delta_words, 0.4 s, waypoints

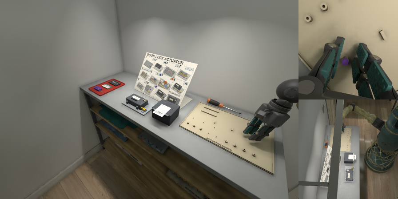R 479 449 388, -17 99 0, 0 0 100, 26. Base. Camera 491, 0 55 83, 100 0 0

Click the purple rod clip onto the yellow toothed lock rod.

R down 5 tipaway 0 close 26 B500500500
